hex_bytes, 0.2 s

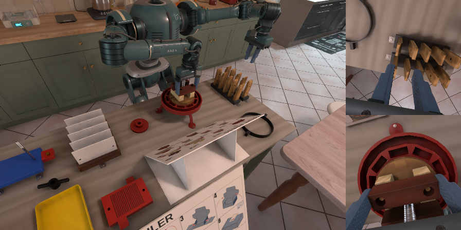R 95 497 667, 1 100 -2, -86 0 -50, 93. L 405 392 799, -2 100 0, -51 -1 86, 27. Base. Camera 677, 4 71 70, 100 -6 0

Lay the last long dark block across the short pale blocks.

7F98048098008008003EC800800800800800800C05800800800
